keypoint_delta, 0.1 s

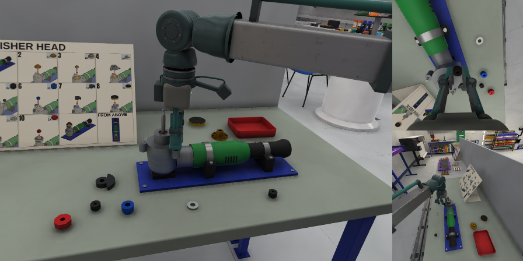R -24 282 529, 0 100 0, -4 0 -100, 18. Base. Camera 403, 3 44 90, 100 -7 0

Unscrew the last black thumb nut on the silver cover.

R501502501498500494498500503 B500500500
